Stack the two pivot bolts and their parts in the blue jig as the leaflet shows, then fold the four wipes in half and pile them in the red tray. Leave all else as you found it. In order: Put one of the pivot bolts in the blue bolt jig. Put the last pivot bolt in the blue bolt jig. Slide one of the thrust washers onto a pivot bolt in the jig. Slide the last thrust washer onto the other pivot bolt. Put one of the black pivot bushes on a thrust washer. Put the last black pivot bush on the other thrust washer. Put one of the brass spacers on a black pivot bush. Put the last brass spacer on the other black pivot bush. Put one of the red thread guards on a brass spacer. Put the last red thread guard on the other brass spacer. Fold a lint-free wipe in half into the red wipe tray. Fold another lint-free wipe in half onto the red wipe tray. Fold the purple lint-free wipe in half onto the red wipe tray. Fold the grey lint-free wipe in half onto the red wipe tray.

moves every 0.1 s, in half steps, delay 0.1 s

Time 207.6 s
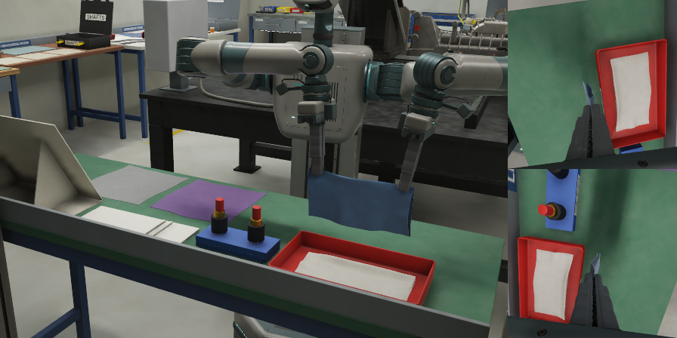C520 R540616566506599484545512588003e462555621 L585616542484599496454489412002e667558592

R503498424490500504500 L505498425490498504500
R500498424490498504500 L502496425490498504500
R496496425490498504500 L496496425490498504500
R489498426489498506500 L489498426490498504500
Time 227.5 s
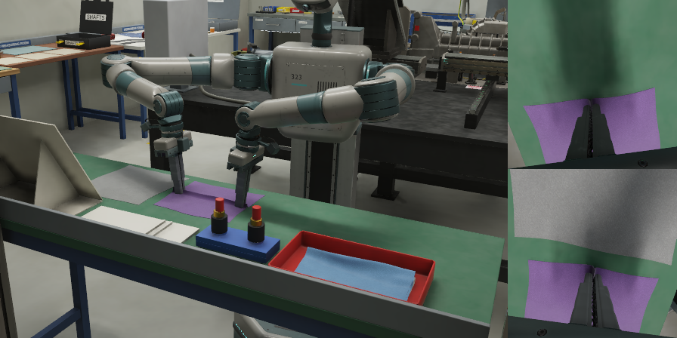C520 R447660642511599494546500589003e389581713 L492660618489599506454500411003e574572580

hold
R501502501500500500497 L503502503500500500504
hold
R501498501 L503500503
R501496501500500500504 L501498501
R501492501 L503492500
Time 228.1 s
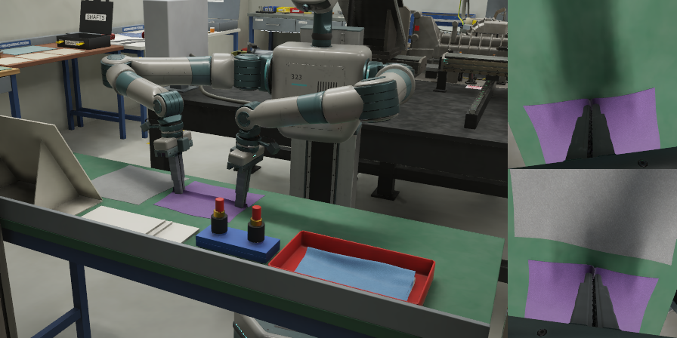C520 R446660642511599494546500589002e389581713 L492660618489599506454500411002e574572580

R501486501 L504488501
R504480501 L504480501
R504472501 L503474503
R503466500 L501466501
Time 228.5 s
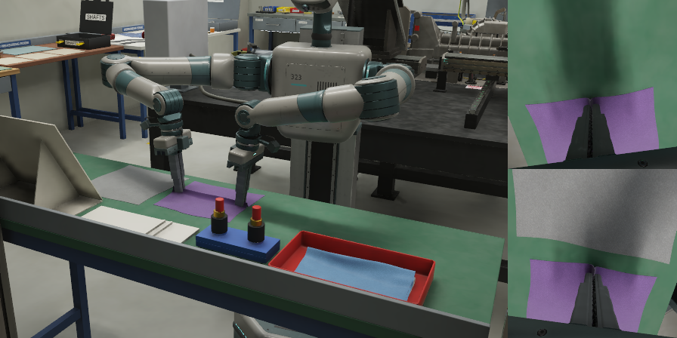C520 R447658642511599494546500589003e389581713 L492658618489599506454500411002e574571580

R501460501 L501462501
R501456501 L503454500
R501450501 L503450500
R501442501 L503442500
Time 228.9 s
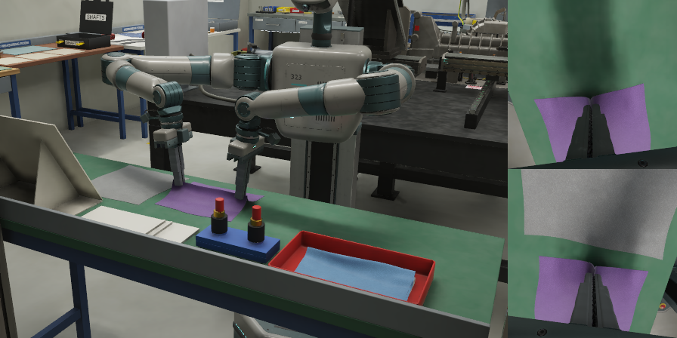C520 R446652642511599494546500589003e389579714 L492652618489599506454500411002e575568580

R503436500 L501436501
R503430503 L501428501
R501422501e501470499 L504424501
R501416501 L503416500
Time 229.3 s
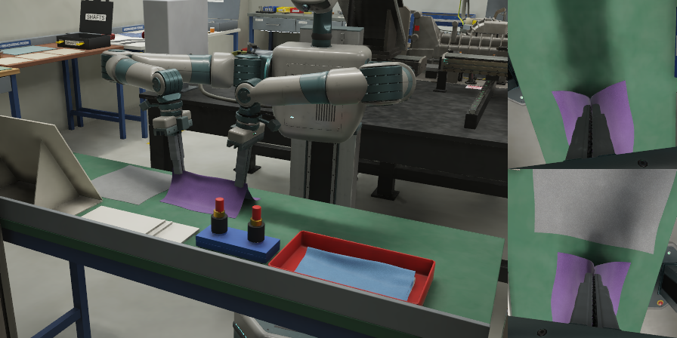C520 R446643642511599494546501589003e389577714 L492643618489599506454500411002e576563581

R504412499 L506414500
R514416494 L513416493
R526426486 L526426486e533456502
R544444473 L544444473
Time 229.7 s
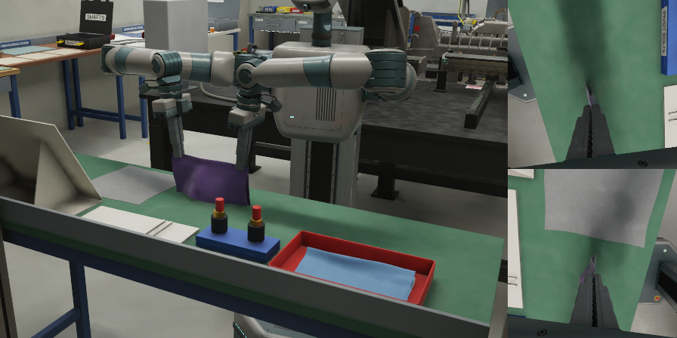C520 R447630641511599494546501589003e389572714 L492630618489599506454500411002e577555582

R560460461 L561462462499500501500
R574474452e516466408 L574476452
R581484445499500501500 L581484445
R585488444 L585488444499500499500
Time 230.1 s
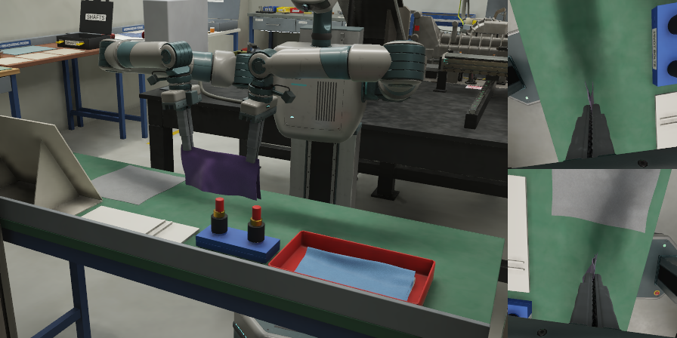C520 R456623635511599494546500589003e391567703 L501624612488599505454499411002e587551580

R587490443 L587490443
R585490444497500500500 L588492444497500500500
R587490443 L587492443
R587490443497500500500e546476398 L588492444497500500500
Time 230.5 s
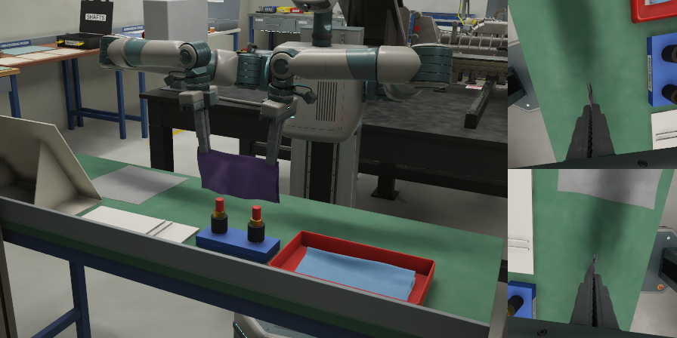C520 R469622626510599494546501589003e396562686 L514622603488599505454499411002e602551578

R587490443e550476400 L587490443
R587490443496500501500e556474403 L588490444497500500500
R587490443e559478406 L587490443e596506506
R588490444e561480408 L588492444e596508509
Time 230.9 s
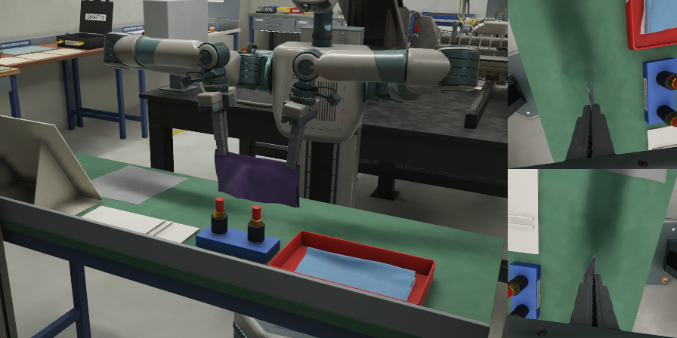C520 R482621617510599493546502589003e403558670 L527621594488599504454498411002e617553577

R588490444e566482410 L587492443e592508513
R585490444497500500500 L587492443497500500500
R585490444 L587490443
R585490444496498501500 L587490443
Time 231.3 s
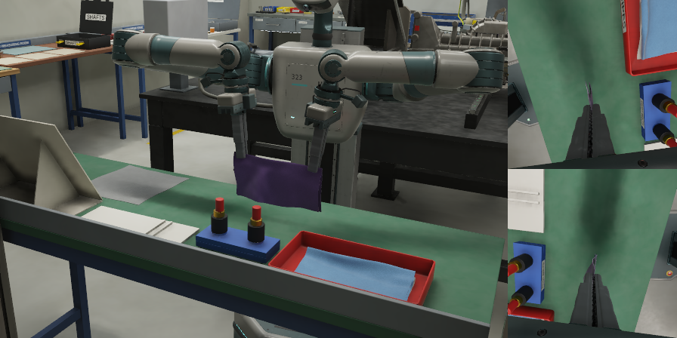C520 R495620608509599492546503589003e413555656 L540620585487599503454497411002e632554579

R585490444 L585490444497498500500
R585490444 L585492444
R584490442 L585490444
R584490442497500500500e580488435 L585490444497500500500e572512527
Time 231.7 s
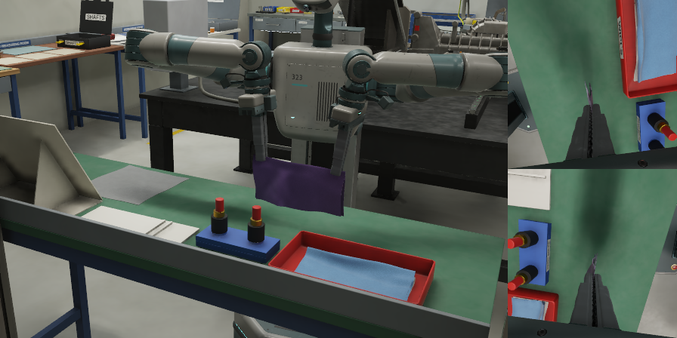C520 R508618599508599491545504589003e425553644 L553619575487599502455496411002e645556582

R584492442 L585490444
R585492444 L585490444
R584490445496500501500 L585490444497500500500
R582490444 L584492442
